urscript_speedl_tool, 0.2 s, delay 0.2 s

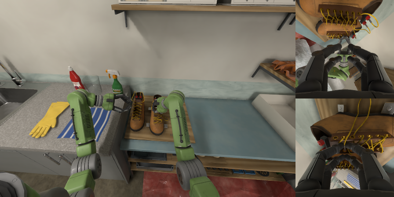R 60 555 526, -29 78 55, -4 56 -82, 0, tips 18 -8 147, 18 8 147, -18 5 147, -18 -6 147. L -112 471 470, 84 45 30, 1 -56 83, 14, tips 19 15 147, 18 -15 147, -18 -15 147, -18 15 147. Base. Camera 723, 0 67 74, 100 -1 0

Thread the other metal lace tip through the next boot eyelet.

speedl(in_tool([0.000, 0.000, 0.000, 0.00, 0.00, 0.00]), a=5) # right
rq_move(255) # right
set_thumb([0.000, 0.000, 0.000]) # right
set_index([0.000, 0.000, 0.000]) # right
set_middle([0.000, 0.000, 0.000]) # right
set_ring([0.000, 0.000, 0.000]) # right
speedl(in_tool([0.000, 0.000, 0.000, 0.00, 0.00, 0.00]), a=5) # left
rq_move(227) # left
set_thumb([0.000, 0.000, 0.000]) # left
set_index([0.000, 0.000, 0.000]) # left
set_middle([0.000, 0.000, 0.000]) # left
set_ring([0.000, 0.000, 0.000]) # left
set_base([0.000, 0.000, 0.00])
